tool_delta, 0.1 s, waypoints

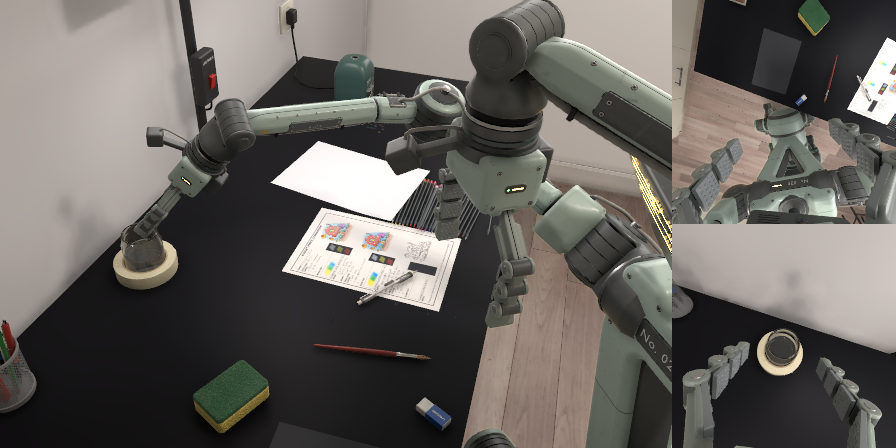R -299 620 817, -63 76 15, 23 0 97, 97. L 138 415 440, 0 100 0, -24 0 97, 116. Camera 764, 0 62 78, 100 -1 0

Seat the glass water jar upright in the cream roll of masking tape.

R505500474499499500500 L500500500500500500500
